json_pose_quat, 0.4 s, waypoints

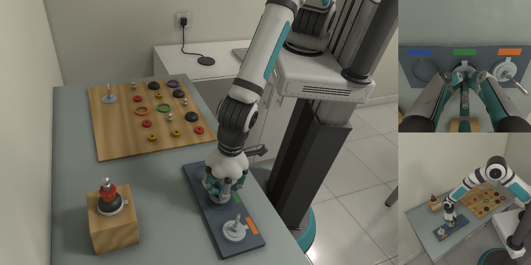R 324 488 61, 0 0 -100, 52 86 0, 11, tips 0 -12 146, 12 -4 147, 8 11 147, -9 12 146, -12 -4 147. Base. Camera 410 991 668, -2 -77 -64, -100 -5 8
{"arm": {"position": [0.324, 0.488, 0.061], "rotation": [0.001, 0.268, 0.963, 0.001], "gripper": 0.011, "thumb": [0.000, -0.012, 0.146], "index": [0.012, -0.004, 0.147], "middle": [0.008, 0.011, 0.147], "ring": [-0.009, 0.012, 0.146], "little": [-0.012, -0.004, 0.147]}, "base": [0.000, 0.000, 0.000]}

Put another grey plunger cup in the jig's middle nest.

{"arm": {"position": [0.323, 0.488, 0.045], "rotation": [0.001, 0.272, 0.962, 0.001], "gripper": 0.000, "thumb": [0.000, 0.001, 0.138], "index": [-0.007, 0.003, 0.134], "middle": [-0.003, -0.004, 0.135], "ring": [0.002, -0.003, 0.135], "little": [0.007, 0.002, 0.135]}}
